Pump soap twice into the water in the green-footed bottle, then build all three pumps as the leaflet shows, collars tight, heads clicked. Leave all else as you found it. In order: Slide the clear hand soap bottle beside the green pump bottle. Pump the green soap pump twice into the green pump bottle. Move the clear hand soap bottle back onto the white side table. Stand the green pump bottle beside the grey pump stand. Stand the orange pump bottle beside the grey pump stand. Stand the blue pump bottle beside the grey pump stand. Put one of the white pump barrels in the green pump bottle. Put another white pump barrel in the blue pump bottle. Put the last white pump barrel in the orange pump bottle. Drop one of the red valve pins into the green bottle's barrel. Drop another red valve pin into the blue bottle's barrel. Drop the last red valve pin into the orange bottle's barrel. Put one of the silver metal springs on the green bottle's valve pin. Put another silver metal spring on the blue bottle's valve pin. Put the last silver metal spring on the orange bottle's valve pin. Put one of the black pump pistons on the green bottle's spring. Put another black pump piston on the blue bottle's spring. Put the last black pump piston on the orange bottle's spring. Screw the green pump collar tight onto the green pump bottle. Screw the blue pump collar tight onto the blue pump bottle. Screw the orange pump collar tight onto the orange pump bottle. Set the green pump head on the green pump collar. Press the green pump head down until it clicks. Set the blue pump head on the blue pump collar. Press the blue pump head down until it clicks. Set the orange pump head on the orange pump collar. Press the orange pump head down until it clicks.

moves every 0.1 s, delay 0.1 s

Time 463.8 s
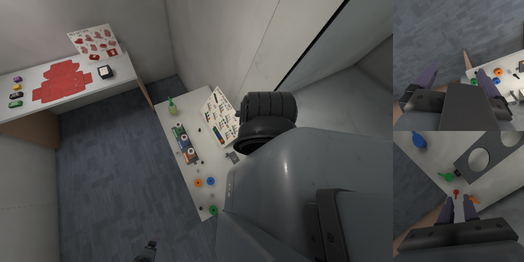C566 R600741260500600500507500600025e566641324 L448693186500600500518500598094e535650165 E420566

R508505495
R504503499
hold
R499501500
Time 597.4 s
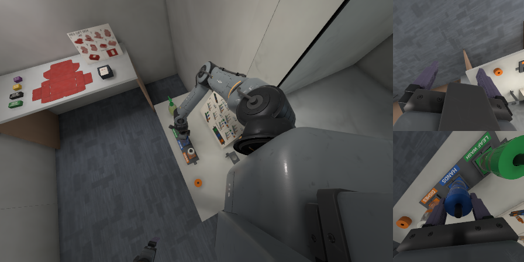C566 R474738343500600500521500598056e514607363 L448693186500600500518500598094e535650165 E420566

R500501499500550499500
R500501499500551500500
R501501499500551500500
R500501500500550500500
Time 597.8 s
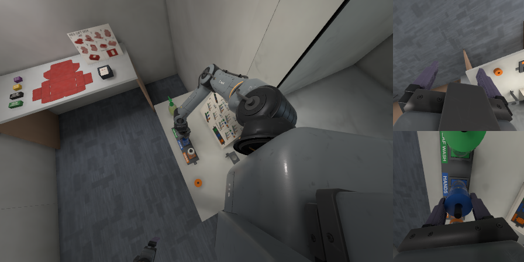C566 R474738343500600500583500555056e517610363 L448693186500600500518500598094e535650165 E420566

R500501500499550500500
R500501500499551500500
R500501499500551499500e505506497
R500501499500550499500
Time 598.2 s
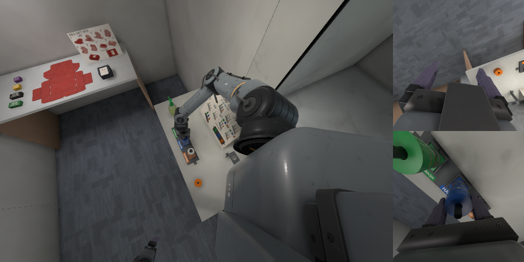C566 R474738343500600500598500481056e521613362 L448693186500600500518500598094e535650165 E420566

R500501499500550500500
R500501499500550500500
R500501500500551500500
R500501500499551500500
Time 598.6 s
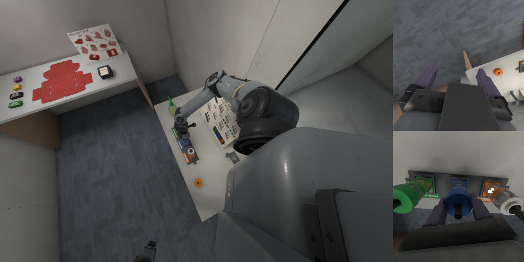C566 R474739343500600500557500418056e525616361 L448693186500600500518500598094e535650165 E420566

R500501500499550500500e506506497
R500501500500550500500
R500500500500549500500
R500501500500542500500
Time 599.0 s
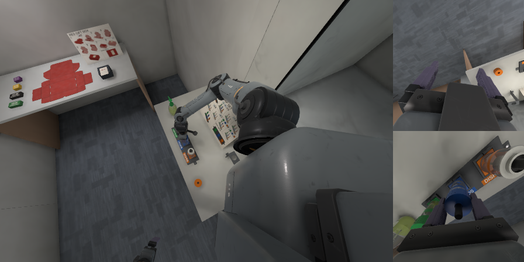C566 R474739343500600500484500401056e528619359 L448693186500600500518500598094e535650165 E420566

R499501500500535500504
R500500500500527500504
R500501500500523500500
R499501500500515500500
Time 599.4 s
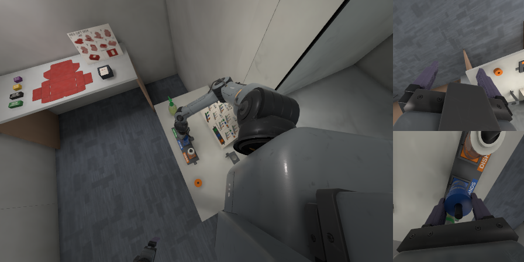C566 R474739343500600500440500420057e531621358 L448693186500600500518500598094e535650165 E420566

R499500501500507500504
R500500500
hold
hold
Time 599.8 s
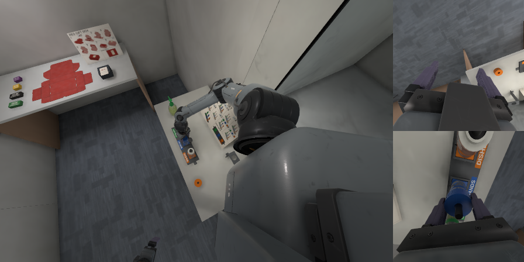C566 R474739343500600500432500427057e531622357 L448693186500600500518500598094e535650165 E420566

hold
hold
hold
R500500500500519500500
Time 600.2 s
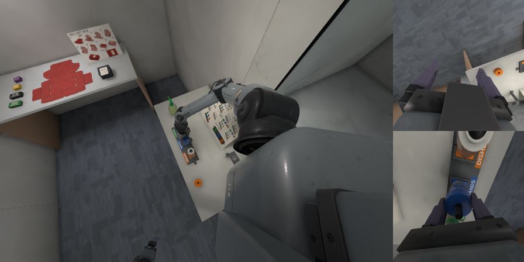C566 R474739343500600500432500427057e531622357 L448693186500600500518500598094e535650165 E420566

R500500500500532500500
R500500500500523500500
hold
R500500501500505500500
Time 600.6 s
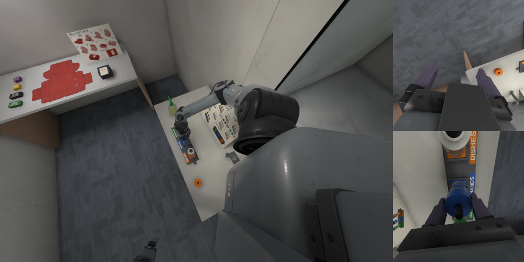C566 R474739343500600500415500447057e533624356 L448693186500600500518500598094e535650165 E420566

R500500501500504500504
R500500500500503500512
hold
hold
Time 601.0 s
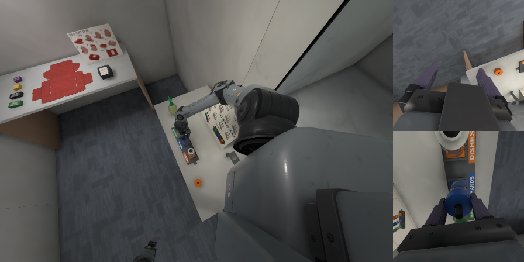C566 R474739343500600500414500448056e533624356 L448693186500600500518500598094e535650165 E420566

hold
hold
hold
hold
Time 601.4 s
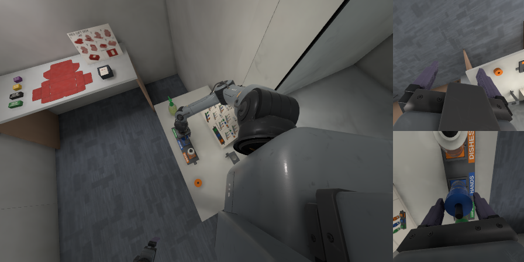C566 R474739343500600500413500450068e533624356 L448693186500600500518500598094e535650165 E420566

hold
R500489500e501492507
R500477500
R499469502
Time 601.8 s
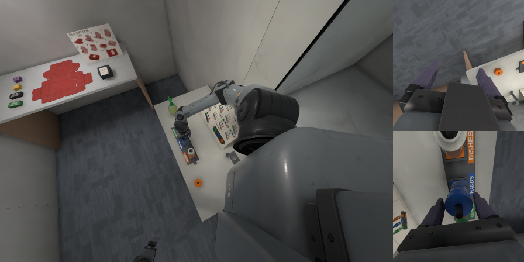C566 R474735343500600500413500451068e534621358 L448693186500600500518500598094e535650165 E420566

R501467500500500500508
R502470497500496500500
R502477493500491500500
R503488489500486500500
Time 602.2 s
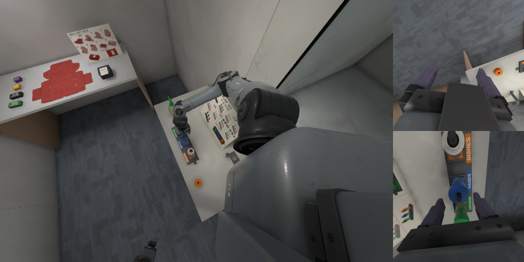C566 R475723342500600500414500448068e536615362 L448693186500600500518500598094e535650165 E420566

R504496487500483500500
R505500485500482500500
R504501485500482500500
R504501485500482500500
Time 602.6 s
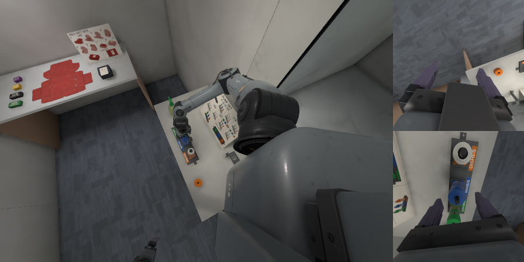C566 R476720337500600500429500429076e536614363 L448693186500600500518500598094e535650165 E420566

R505500486500481500500
R505500486500481499500
R505501486500482499500
R505501485500482500500
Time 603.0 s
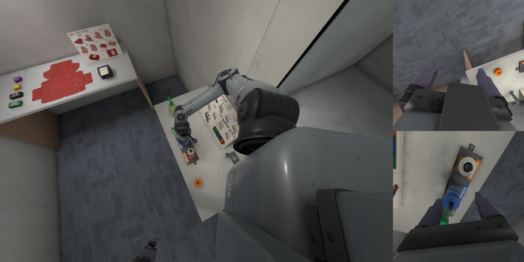C566 R478720331500600500452500412076e536614363 L448693186500600500518500598094e535650165 E420566

R505500486500482500500
R505500486500482500500
R504501486500482500500
R505501486500482500500
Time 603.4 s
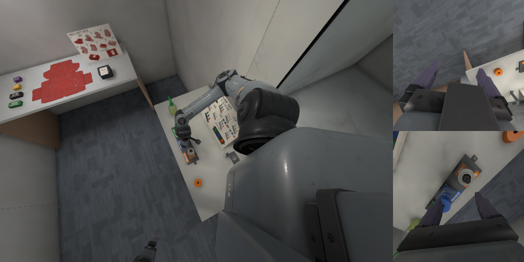C566 R481720323500600500482500402076e535616362 L448693186500600500518500598094e535650165 E420566

R504500486499482500500
R505500485499482500500
R504501485500482500500e495501499
R505501485500482500500
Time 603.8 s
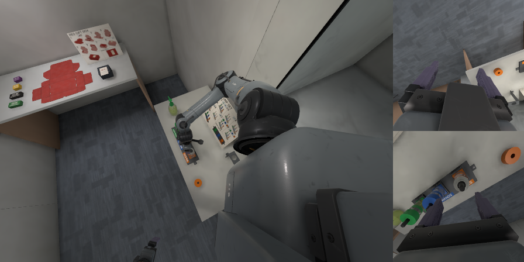C566 R482720318500600500507500400076e534617362 L448693186500600500518500598094e535650165 E420566

R504500486500482500500
R505500487500482500500
R505501486500482500500
R505502486500482500500
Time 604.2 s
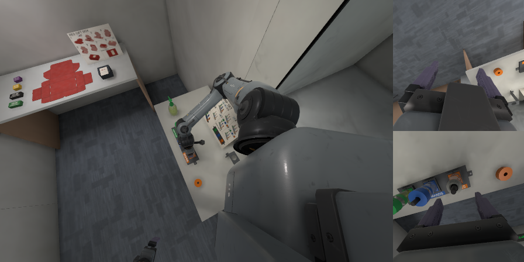C566 R485721311500600500538500408076e532618360 L448693186500600500518500598094e535650165 E420566

R504503485500482500500
R504503486500481500500
R505505486500482500500
R505507486500482500500
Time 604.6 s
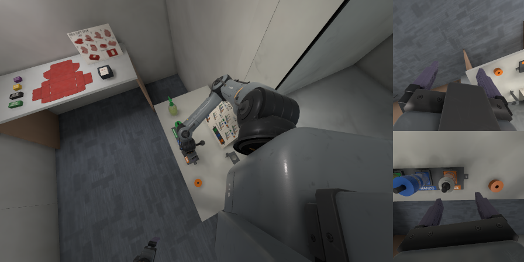C566 R486722305500600500560500420076e530620359 L448693186500600500518500598094e535650165 E420566

R505508486500482500500
R505508486500482500500
R504509485500482500500
R504509486500482500500
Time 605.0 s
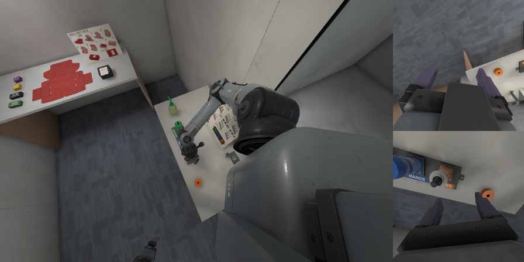C566 R489725299500600500580500440076e529623356 L448693186500600500518500598094e535650165 E420566

R505509486500482500500
R505510486500482500500
R505510485500482500500
R504510486500482500500
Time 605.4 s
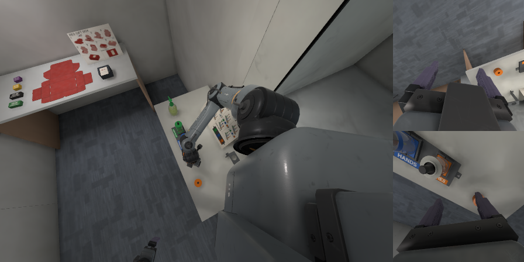C566 R491729292500600500594500465076e526626353 L448693186500600500518500598094e535650165 E420566

R504510486500482500500e490505493
R505509486500481501500e489504493
R505509486500482500500
R505510486500482500500
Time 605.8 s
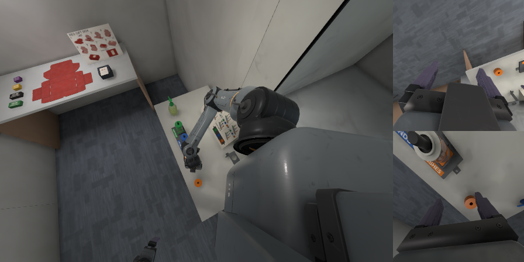C566 R493734286500600500600500493076e522629349 L448693186500600500518500598094e535650165 E420566

R504509485499482500500
R505509486500482500500
R505510485500482500500
R505510485500482500500
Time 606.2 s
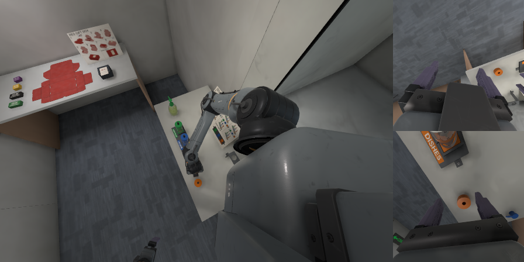C566 R495738279500600500598500521076e518631345 L448693186500600500518500598094e535650165 E420566

R504509486500482500500
R504509486500482500500
R505510486500482500500
R505510486500482500500
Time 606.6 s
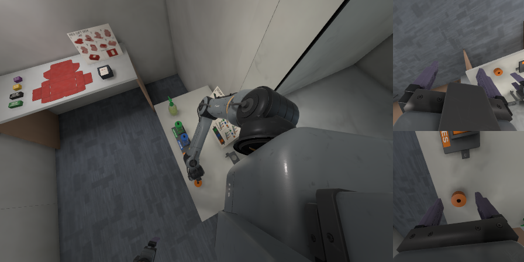C566 R497742273500600500588500548076e513634340 L448693186500600500518500598094e535650165 E420566

R505509485500482500500
R504509486500482500500
R504509487500482500500
R504507489500484500500
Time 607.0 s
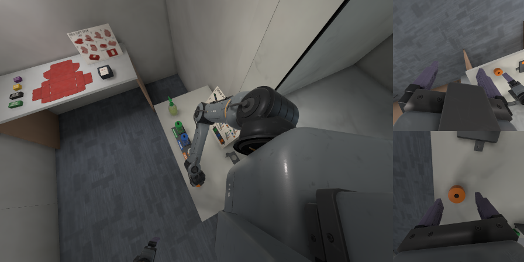C566 R499747266500600500571500570076e508636333 L448693186500600500518500598094e535650165 E420566

R503504491500488500500
R501503495500494500500
R501503498
hold
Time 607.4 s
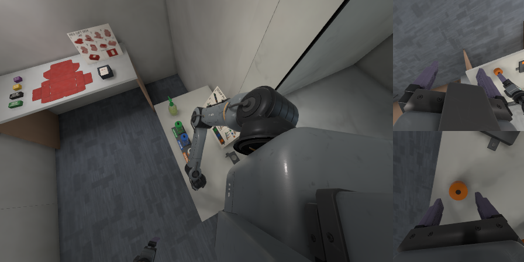C566 R500749262500600500557500582076e505637329 L448693186500600500518500598094e535650165 E420566

hold
hold
R500509500
R500518500
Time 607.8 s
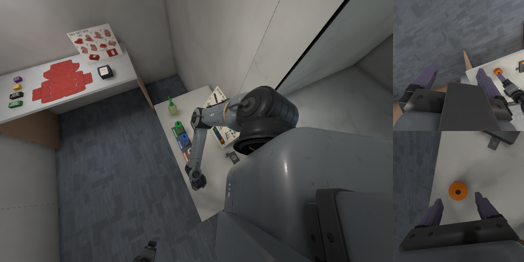C566 R500750262500600500557500582076e505638328 L448693186500600500518500598094e535650165 E420566

R500521499500499500500
R499520499
R500517500
R501514501
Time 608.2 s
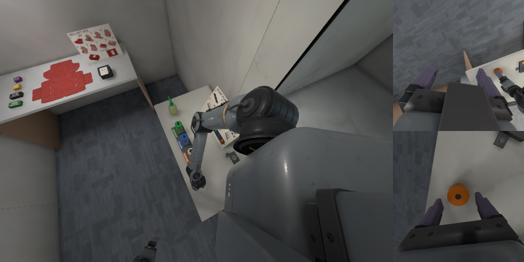C566 R500758262500600500557500582076e505640324 L448693186500600500518500598094e535650165 E420566

R500512500
R499512500499500500493
R500511500
R500510500
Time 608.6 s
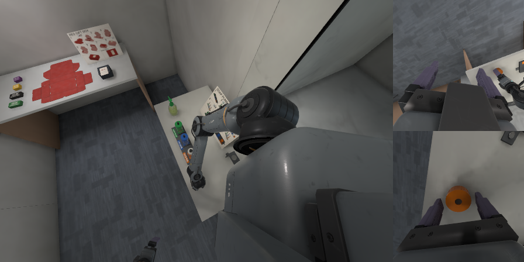C566 R500764262500600500557500582076e506641320 L448693186500600500518500598094e535650165 E420566

R501506499
R500502500
R500500501501500500494
hold
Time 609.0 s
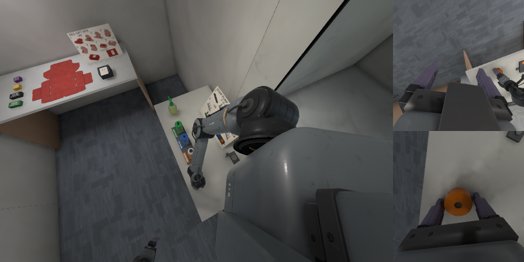C566 R500767262500600500557500582063e506642318 L448693186500600500518500598094e535650165 E420566

R500500499500500500493
R500500500
R500500500500500500493
hold
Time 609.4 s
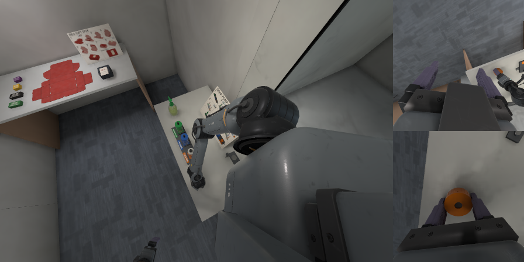C566 R500767262500600500556500583057e506642318 L448693186500600500518500598094e535650165 E420566

hold
hold
hold
R500490500e495495508
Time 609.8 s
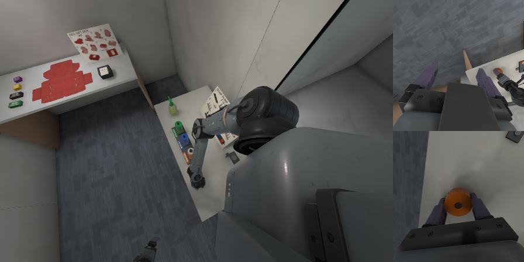C566 R500767262500600500557500583056e506643318 L448693186500600500518500598094e535650165 E420566

R500479502500499500500
R498474508500494500500
R497474512500489500500
R497477516500486500500
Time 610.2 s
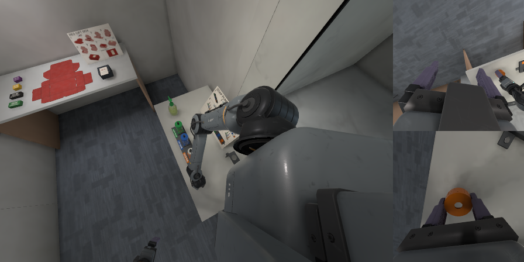C566 R500759264500600500553500585056e504639324 L448693186500600500518500598094e535650165 E420566

R497480518500483500500
R497482520500482500500
R496483520500483499500
R496483520500483499500
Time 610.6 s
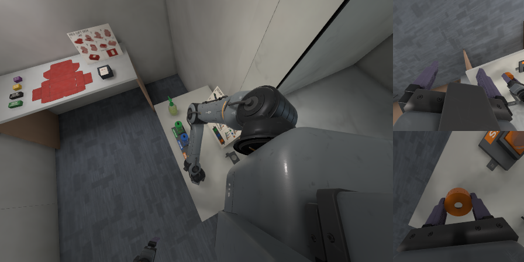C566 R498750272499600500531500595056e500632333 L448693186500600500518500598094e535650165 E420566

R496482519500482500500
R496482519500482500500
R496483519500483500500
R496483520500483500500
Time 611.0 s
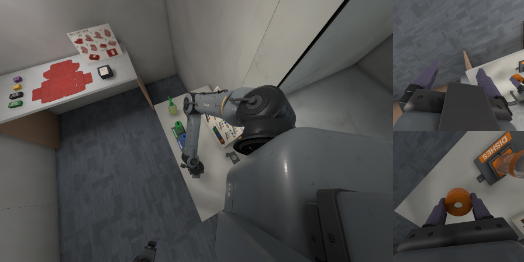C566 R496741281500600500501500600056e495621343 L448693186500600500518500598094e535650165 E420566

R496482520500482500500
R496482519500482500500
R496482519500483500500e504482517
R496482519500483500500e508483518
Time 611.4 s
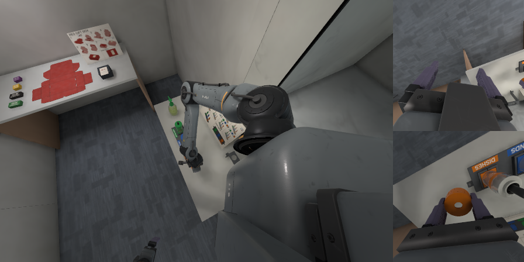C566 R495733290500600500473500596056e495612351 L448693186500600500518500598094e535650165 E420566

R496482519500483500500e509483518
R496483519500482500500e511484518
R496483520500482500500e510483516
R496485520500483500500e508482514
